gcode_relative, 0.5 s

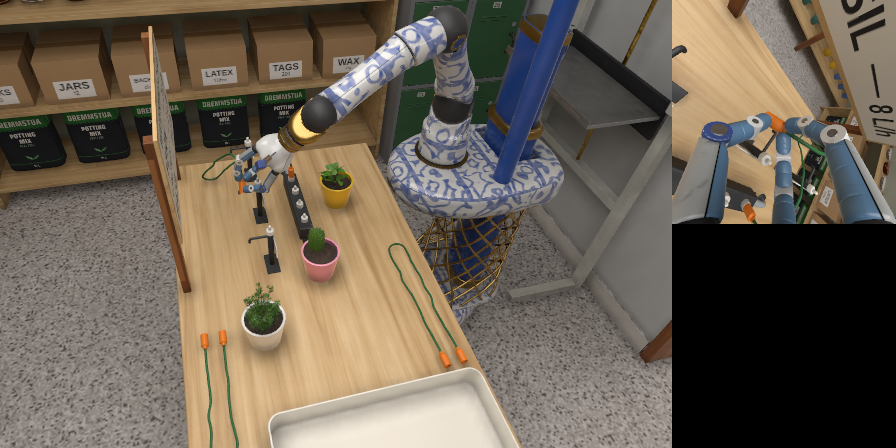R 663 147 172, 66 -19 -73, 18 -90 40, 14, tips 0 -25 147, 11 4 145, -9 4 145. Base. Camera 752 1067 953, -23 -66 -71, -96 28 5

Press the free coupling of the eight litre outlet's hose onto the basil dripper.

G91 G1 X-40.3 Y-21.7 Z21.1 A-23.6 B2.3 C9.5 S0.4
